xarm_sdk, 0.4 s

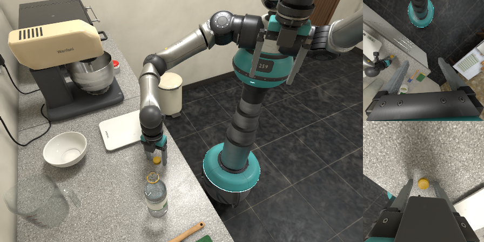R 439 -297 15, 0 0 -100, -6 -100 0, 56. L 339 6 397, 0 0 -100, 0 100 0, 80. Camera 861 -58 725, -65 -22 -72, -32 95 1
right.set_servo_cartesian([439.3, -296.9, 14.6, -179.8, 0.1, -3.4])
right.set_gripper_position(595)
left.set_servo_cartesian([339.2, 5.7, 396.8, -180.0, 0.0, 180.0])
left.set_gripper_position(850)

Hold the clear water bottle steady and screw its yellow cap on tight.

right.set_servo_cartesian([439.4, -296.8, 12.7, -179.7, 0.0, -3.5])
right.set_gripper_position(170)
left.set_servo_cartesian([339.1, 5.7, 396.8, -180.0, 0.0, 180.0])
